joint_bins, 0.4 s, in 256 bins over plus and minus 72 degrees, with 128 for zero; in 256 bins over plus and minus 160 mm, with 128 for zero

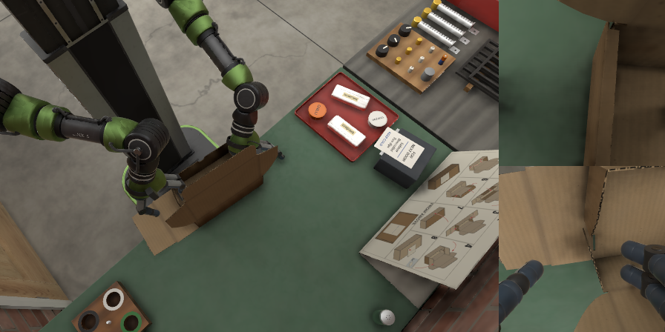R joints -34 -19 109 -33 -103 -47, 339 -127 98, 24 9 -97, 13 98 12, 67, tips 0 -43 146, 12 42 147, -12 42 147. L joints -5 -17 88 50 -57 53, 410 120 11, 47 -4 -88, -14 -99 -2, 126, tips 0 85 139, 12 -84 141, -12 -84 140. Torso joints 836. Base. Camera 702 -137 989, -30 24 -92, 69 72 -4

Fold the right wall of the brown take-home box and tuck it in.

177 120 134 150 149 80 68 128 139 128 128 118 128 128 118 128 128 128 128 128 128 128 255 128 128 128 128 128 128 128 128 128 128 128 128 128
